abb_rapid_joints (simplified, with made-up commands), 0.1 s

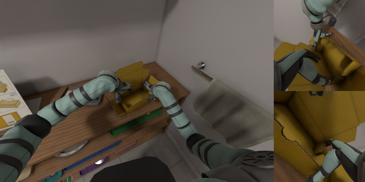R joints 23 18 -10 105 32 -87 27, 539 -219 900, 21 -18 -96, 95 26 16, 81, tips 12 -31 89, 17 113 87, 4 111 91. L joints 63 24 -51 97 68 -86 33, 498 -42 980, 22 12 -97, -49 87 0, 60, tips 13 -3 104, 18 -76 106, 3 -76 105. Torso joints 291. Base. Head -13 43. Camera 109 -18 1419, 66 -17 -74, -23 -97 2
T_ROB_R: MoveAbsJ [23.0,17.5,-9.6,105.2,32.2,-87.1,27.4], v10, fine, tool0;
T_ROB_R: g_MoveTo 80.6;
T_ROB_R: Set_thumb [12.4,-31.4,89.1];
T_ROB_R: Set_index [17.0,113.3,87.1];
T_ROB_R: Set_middle [4.1,110.9,90.8];
T_ROB_L: MoveAbsJ [62.9,23.8,-51.4,97.0,68.4,-86.4,32.6], v10, fine, tool0;
T_ROB_L: g_MoveTo 60.2;
T_ROB_L: Set_thumb [12.7,-3.0,104.4];
T_ROB_L: Set_index [17.8,-75.8,105.5];
T_ROB_L: Set_middle [3.2,-75.9,105.2];
Set_torso [291.3];
Set_base [0.0,0.0,0.0];
Set_head [-13.1,43.1];

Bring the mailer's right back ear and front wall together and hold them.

T_ROB_R: MoveAbsJ [23.8,17.2,-9.7,103.1,33.6,-89.9,27.4], v100, fine, tool0;
T_ROB_R: Set_thumb [12.4,-30.4,88.1];
T_ROB_R: Set_index [22.0,79.3,102.1];
T_ROB_R: Set_middle [4.8,111.2,89.8];
T_ROB_L: MoveAbsJ [62.7,23.1,-50.2,97.4,67.7,-86.5,37.2], v80, fine, tool0;
T_ROB_L: g_MoveTo 61.3;
T_ROB_L: Set_thumb [12.7,-2.9,105.0];
T_ROB_L: Set_index [17.8,-76.2,105.5];
T_ROB_L: Set_middle [3.3,-76.3,104.7];
